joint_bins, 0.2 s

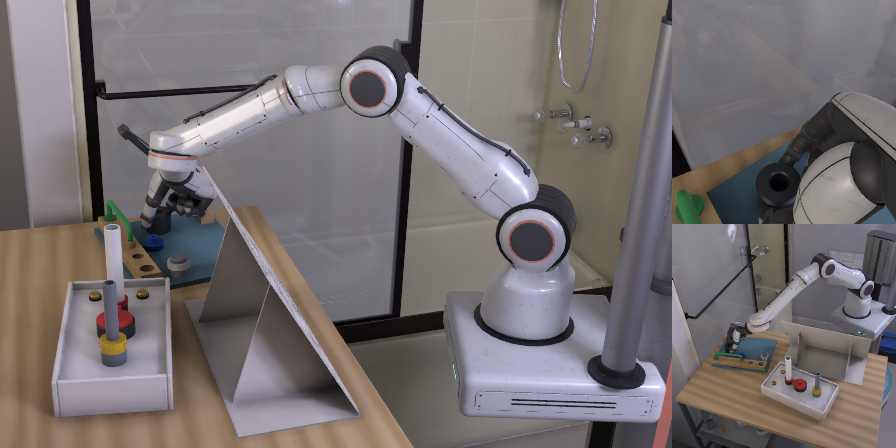R joints 17 47 74 -73 62 127, 756 -383 49, 44 -23 -87, -47 -88 0, 29, tips 21 30 177, 22 100 178, 9 62 104, -14 57 93, -30 56 84. Torso joints 462. Base. Camera 402 1439 886, -1 -91 -42, -100 -1 4

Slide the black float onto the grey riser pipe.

128 128 129 128 128 128 23 129 135 126 129 122 127 128 128 126 128 128 126 128 129 126 128 128 128 128
